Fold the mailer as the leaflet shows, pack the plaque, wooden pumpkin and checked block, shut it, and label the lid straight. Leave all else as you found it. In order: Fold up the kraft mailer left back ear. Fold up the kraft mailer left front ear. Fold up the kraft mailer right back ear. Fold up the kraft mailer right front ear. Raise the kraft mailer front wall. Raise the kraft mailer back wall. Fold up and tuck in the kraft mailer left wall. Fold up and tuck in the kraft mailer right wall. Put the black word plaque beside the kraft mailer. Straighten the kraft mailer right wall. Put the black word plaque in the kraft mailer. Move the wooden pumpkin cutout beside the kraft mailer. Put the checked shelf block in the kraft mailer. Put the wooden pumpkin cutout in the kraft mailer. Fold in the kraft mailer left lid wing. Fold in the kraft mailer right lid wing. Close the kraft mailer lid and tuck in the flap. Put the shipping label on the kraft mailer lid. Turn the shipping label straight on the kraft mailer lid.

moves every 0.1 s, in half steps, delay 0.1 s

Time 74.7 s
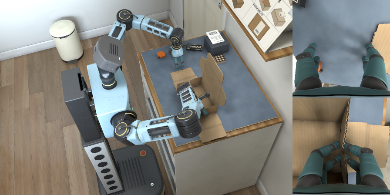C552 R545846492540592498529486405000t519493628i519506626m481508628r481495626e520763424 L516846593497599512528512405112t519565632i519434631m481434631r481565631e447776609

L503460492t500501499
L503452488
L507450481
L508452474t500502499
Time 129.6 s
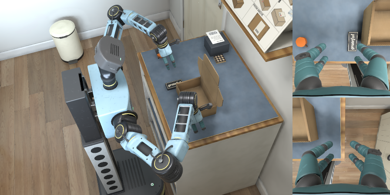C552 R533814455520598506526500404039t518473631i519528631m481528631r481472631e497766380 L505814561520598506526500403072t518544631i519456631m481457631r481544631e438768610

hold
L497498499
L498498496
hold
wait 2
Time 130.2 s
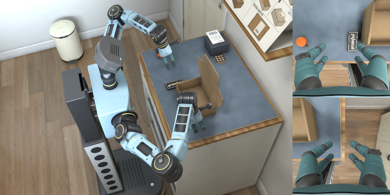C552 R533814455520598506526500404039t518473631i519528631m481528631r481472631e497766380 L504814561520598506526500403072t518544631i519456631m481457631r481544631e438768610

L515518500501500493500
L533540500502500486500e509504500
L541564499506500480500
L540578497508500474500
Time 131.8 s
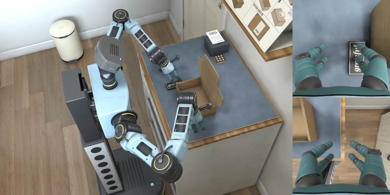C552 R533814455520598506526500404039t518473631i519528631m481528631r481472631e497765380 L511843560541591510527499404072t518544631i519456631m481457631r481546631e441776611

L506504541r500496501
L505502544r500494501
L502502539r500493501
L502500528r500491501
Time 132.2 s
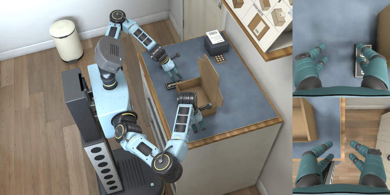C552 R533814455520598506526500404039t518473631i519528631m481528631r481472631e497765380 L512843566541591510526499404072t518544631i519456631m481457631r481549630e436778612

L501492517r500490501
L501484506r500490501
L504482489r500494500
L504482471r500501500
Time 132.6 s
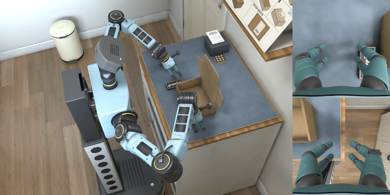C552 R533814455520598506526500404039t518473631i519528631m481528631r481472631e497765380 L513842569541591511527499404072t518544631i519456631m481457631r481541631e434779613

L508486461r500504500
L510488456
L510490456
L509492458
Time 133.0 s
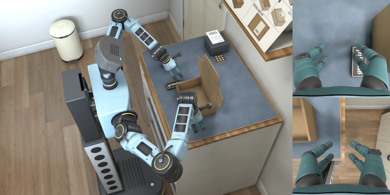C552 R533814455520598506526500404039t518473631i519528631m481528631r481472631e497765380 L514839563540591511527500404072t518544631i519456631m481457631r481543631e439776611

L506494471
hold
hold
hold
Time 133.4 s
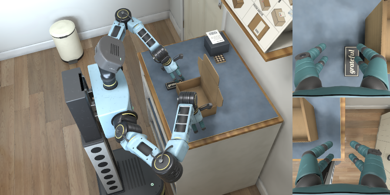C552 R533814455520598506526500404039t518473631i519528631m481528631r481472631e497765380 L516839558540591511527500404072t518544631i519456631m481457631r481544631e445774610

hold
L488502503
L481506507e483502506
L475512507e479504507
L475516507
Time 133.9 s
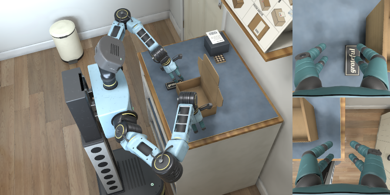C552 R533814455520598506526500404039t518473631i519528631m481528631r481472631e497765380 L514839559541591511527500404072t518544631i519456631m481457631r481544631e444775610

L481518507
L489518505502500499500
L494514501
hold
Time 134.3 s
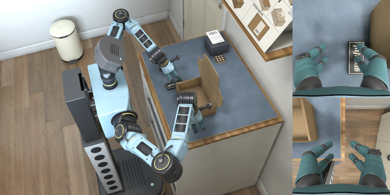C552 R533814455520598506526500404039t518473631i519528631m481528631r481472631e497765380 L512842560541591511527500404072t518544631i519456631m481457631r481544631e441776611

L497504499
hold
Lr500501500
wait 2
L497502499
L497500499
hold
L498500501
L498500505r500501500
L500502513
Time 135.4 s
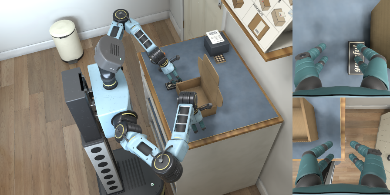C552 R533814455520598506526500404039t518473631i519528631m481528631r481472631e497765380 L511842560541590511527500404072t518544631i519456631m481457631r481544631e441776611

L501500522r500501500
L502500528
L504500531r500498500
L504502533
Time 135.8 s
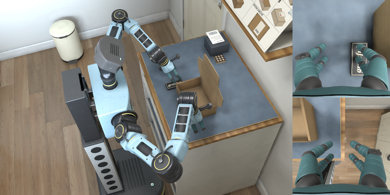C552 R533814455520598506526500404039t518473631i519528631m481528631r481472631e497765380 L512842563541591511527500404072t518544631i519456631m481457631r481546631e439777612

L504502531
L501502526r500497501
L499500518
L500500513r500495501
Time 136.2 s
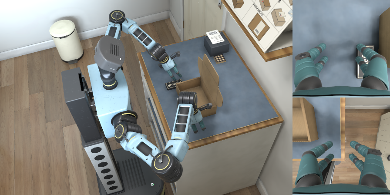C552 R533814455520598506526500404039t518473631i519528631m481528631r481472631e497765380 L512842567541591511527500404072t518544631i519456631m481457631r481547631e435778612

hold
Lr500495500
Lr500499500
Lr500501500
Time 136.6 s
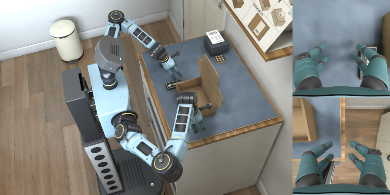C552 R533814455520598506526500404039t518473631i519528631m481528631r481472631e497765380 L513843569541591511527500404072t518544631i519456631m481457631r481543631e434779613

hold
R499500503t500504500i500495500m500495500r500504500 L499498498
R502510523505500496500 L497486495
R504520551508502490500i500495500r500504500 L497476488
R508532578514500483500t500501500r500502500 L495474476
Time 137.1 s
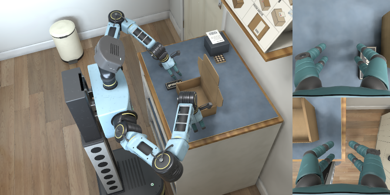C552 R533815457521597506526501403032t518476630i519524631m481524631r481475631e497765380 L513842569541590512527500404072t518544631i519456631m481457631r481543632e434779613

R510540597518500476500t500504499i500493498m500493498r500507498 L495482465
R511544609520500473500t500501500i500498500m500498500r500502500 L493490457498500501500
R513548613522500472500t500504499i500493498m500493498r500507498e553484570 L494496454
R515556608521500475500t500500501i500499500m500499500r500500501e553488577 L494496459
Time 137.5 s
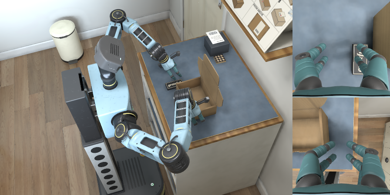C552 R536821472533593514526505404025t518478630i519520630m481520630r481479630e504762388 L512839563541591512527500404072t518544631i519456631m481457631r481543632e437777612

R516566596519498478500t500503500i500494499m500494499r500505499e551500578 L496498467
R514574573515498484500t500498501i500504501m500504501r500497501e546512565 L494498478
R510576546510498489500r500497501
R506564523
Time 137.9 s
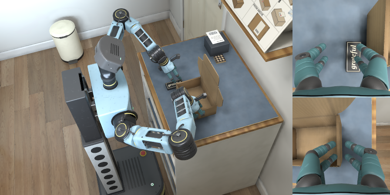C552 R539831487543587522527511404022t518479631i519518630m481518630r481481630e512761400 L512839559541591511527500404072t518544631i519456631m481457631r481543632e442775611

R502546508m500503501
R499528503
hold
hold
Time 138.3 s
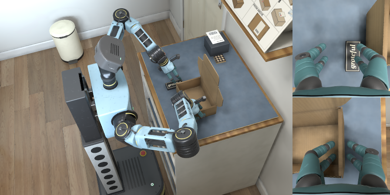C552 R540839489545586524527512405027t518478631i519521631m481522631r481479631e515765404 L511839558541591511527500404072t518544631i519456631m481457631r481543632e442775611

hold
hold
Rt500505500i500496500m500495500r500504500
hold
Rt500505500m500495500r500504500
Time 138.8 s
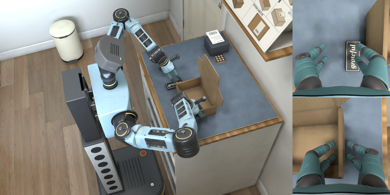C552 R540839489545586524527512405024t518480631i519520631m481520631r481480631e516765404 L511839558541591511527500404072t518544631i519456631m481457631r481543632e442775611

Rt500505500i500496500m500495500r500504500
Rt500505500i500496500m500495500r500504500
Rt500505500i500496500m500495500r500504500
Rt500505500i500496500m500499500r500504500
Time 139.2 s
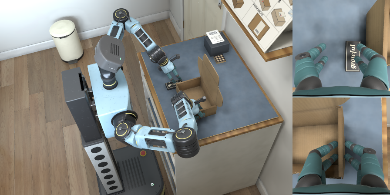C552 R540839489545586524527512405013t518486631i519516631m481515631r481485631e516765404 L511839558541591511527500404072t518544631i519456631m481457631r481543632e442775611

Rt500505500i500496500m500501500r500504500
Rt500499500i500496501r500504501
Ri500499501r500504501
Ri500501500r500505500
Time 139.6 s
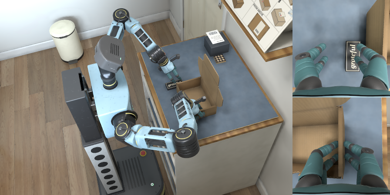C552 R540839489545586524528512405008t518488631i519512631m481515631r481489631e516765404 L511839558541591511527500404072t518544631i519456631m481457631r481543632e442775611

hold
Rt500509496i500487494m500488495r500512494
Rt500516493i500475488m500476489r500522487
Rt500521489i500468481m500469482r500530480 L499498498
Rt500519490i500470482m500471483
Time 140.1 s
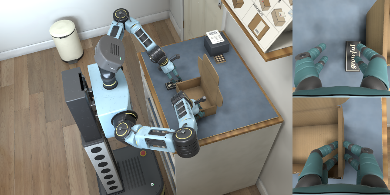C552 R540839489545586524527512405004t518490630i519511630m481513630r481492631e516765404 L511839558541591511527500404072t518544631i519456631m481457631r481543632e442775611

hold
Rm500472484
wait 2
R499498498
R499494494
R500490487
R503488479500502500500 L501498493
R504488471 L503498488500502500500
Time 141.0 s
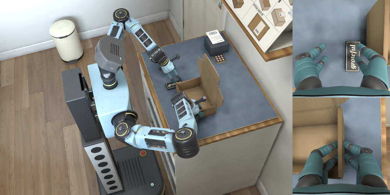C552 R540839488545586524527512405003t518490630i519510630m481512630r481493631e515765403 L512839558541591511527500404072t518544631i519456631m481457631r481543632e442775611

R505494469 L505498478
R504502470502502499500 L506500471
R503508474 L506500466
R503510479 L508500465
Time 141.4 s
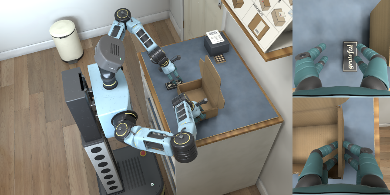C552 R541838484545586523527512404003t518490630i519510630m481512630r481493631e513766399 L512839556541591511526500403072t518544631i519456631m481457631r481543632e445774609

R502506486500502500500 L506498471
R499504494 L506498475
L503498483
hold
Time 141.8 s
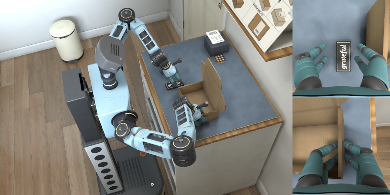C552 R542839481545586523526512404003t518490630i519510630m481512630r481493631e512767396 L514839551540591511526500403072t518544631i519456631m481457631r481543632e451772607

hold
hold
hold
Rt500510496i500484493m500485493r500515492 L497506499
Rt500499500i500499500m500501500r500501500 L499514498501498497500e507498497
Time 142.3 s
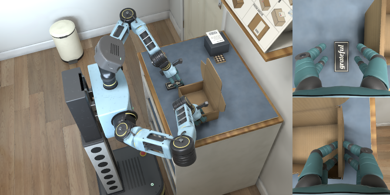C552 R542839481545586523525512404003t518490630i519510630m481512630r481493631e512767397 L514839549541591511526500403072t518544631i519456631m481457631r481543632e452772607

Rt500498500i500502500m500502500r500498500 L499524498
R500494500t500496500i500504500m500504500r500496500 L499532498
R503472501t500490500i500511499m500510500r500486499e494484501 L497532499
R506444504t500483500i500518499m500516500r500478499 L497530499
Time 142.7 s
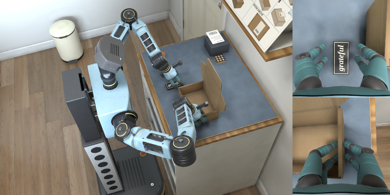C552 R542839481545586523525512404010t518486630i519513631m481516630r481489631e512767397 L514842549541590511527500404072t518544631i519456631m481457631r481543632e453773606

R504414505t500487501i500514500m500511501r500484500 L496520500
R500396500i500508500m500506500 L498510501500500500500
R491392486497500503500r500498500
R482398466493498508500
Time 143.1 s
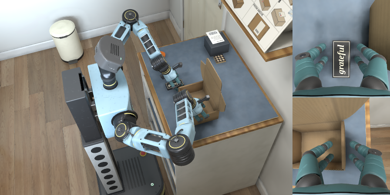C552 R542826482545586523525512404039t518472631i519528630m481528631r481472631e510762395 L514846549541590511527500404072t518544631i519456631m481457631r481543631e454774606

R473426437488498517500i500500501
R469456413483498525500e456504448
R465480397477498531500 Lr500501499
R466492393476498533500
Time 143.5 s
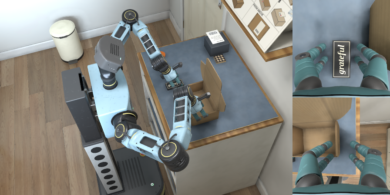C552 R539814472537591518525508404040t518472631i519528631m481528631r481472631e503761388 L514846550541590511527500404072t518544631i519456631m481457631r481544631e454774606

R469496404479498530500
R474498424482498524500
R482498451488500517500
Lr500500501
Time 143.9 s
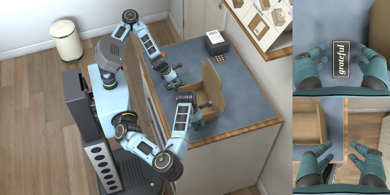C552 R534813457523597508526502403040t518472631i519528631m481528631r481472631e497765381 L514846549541590511527500404072t518544631i519456631m481456631r481545631e454774606

R495500489495500504500
hold
Lr500499500
hold
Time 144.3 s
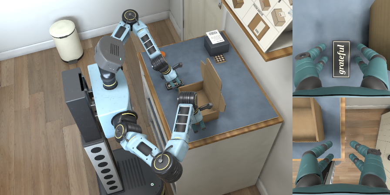C552 R533813455520598506526500403040t518472631i519528631m481528631r481472631e497765380 L514846549541590511527500404072t518544631i519456631m481456631r481545631e454774606

R498500501 Lt500488500i500512500m500512500r500489500
Lr500488500
Lt500489500i500512500m500512500r500488500
Lt500490500i500511500m500512500r500488500
Lt500495500i500505500m500505500r500488500
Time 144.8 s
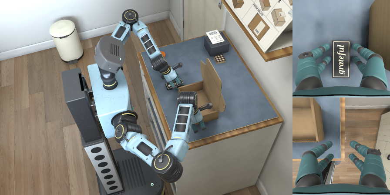C552 R533814455520598505526500403040t518472631i519528631m481528631r481472631e497765380 L514846549541590511527500404050t518533631i519467631m481466631r481537631e454774606

Lt500495500i500505500m500505500r500494500
Lt500499500i500501500m500501500r500499500
Lt500495499i500507499m500508499r500493499
Lt500491497i500514496m500515496r500485496
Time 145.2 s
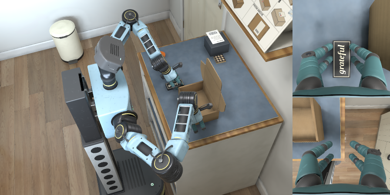C552 R533814455520598505526500403040t518472631i519528631m481528631r481472631e497765380 L514846549541590511527500404038t518526631i519473631m481470631r481533632e454774606

Lt500488496i500519494m500521494r500479495
Lt500493498i500512496m500518495r500482496
Lt500507502i500491502m500503500r500493500
Lt500509503i500487504m500504500r500491500
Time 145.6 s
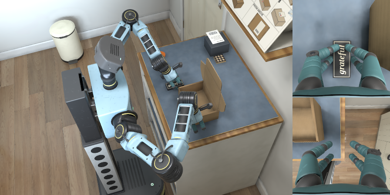C552 R533814455520598505526500403040t518472631i519528631m481528631r481472631e497765380 L514846549541590511527500404011t518516628i519489627m481472631r481531631e454774606

Lr500490500
L500486500m500506500r500489500
L502462499m500507499r500488499
L514426491m500509499r500488498
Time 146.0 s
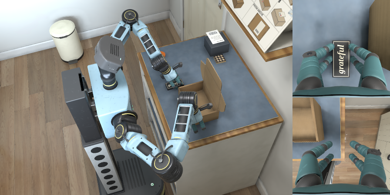C552 R533814455520598505526500403040t518472631i519528631m481528631r481472631e497765380 L514845549541591511527500404033t518525631i519476631m481470632r481530632e454774606

L529392478501500497500m500511498r500488497
L549384449m500512498r500487497e542438458
L567398416500500500500m500513497e579436428
L579430386499500503500m500514497r500486496e605446403
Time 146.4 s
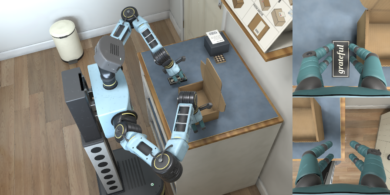C552 R533814455520598505526500403040t518472631i519528631m481528631r481472631e497765380 L520829545542590512527500404033t518525631i519476631m481469632r481529632e456768604

L586464367m500515497e616468384
L589486359m500516496r500485496e613486373
L588492358m500517496e601494365
L576496374m500518495r500484495
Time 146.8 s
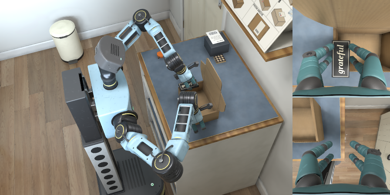C552 R533814455520598505526500403040t518472631i519528631m481528631r481472631e497765380 L535823525540591512527501404033t518525631i519476631m481470632r481529632e473761587

L556508406m500519495r500483495
L535514442m500519495r500482495
Lm500520495
Lr500481494
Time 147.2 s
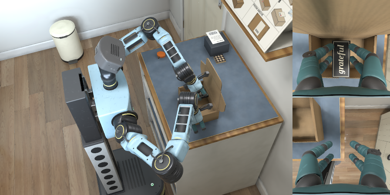C552 R533814454520598505526500403040t518472631i519528631m481528631r481472631e497765380 L544824509540591512527501404033t518525631i519476631m481470632r481529632e484761570

L500502500m500521494r500480494
Lm500522494r500479494
Lm500523494
L498500501m500524493r500478494
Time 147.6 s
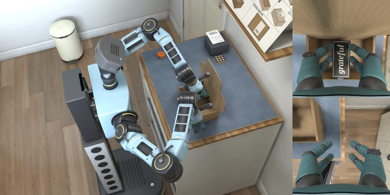C552 R533814455520598505526500403040t518472631i519528631m481528631r481472631e497765380 L544824509541591511527500404033t518525631i519476631m481470632r481529631e485762569

Lm500525493r500477493
L498504501
L498524501m500526492r500476493
L498550501500502500500m500527491r500475492
L498576501r500474492
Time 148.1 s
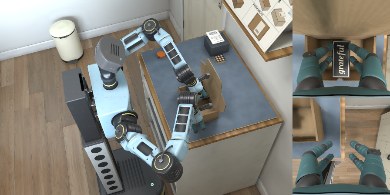C552 R533814455520598506526500403040t518472631i519528631m481528631r481472631e497765380 L545826509541591511527500404033t518525631i519476631m481471632r481529631e485763568

L499588503m500528491
L498582501m500529490r500473491
L496568502r500472491
L496548502m500530490
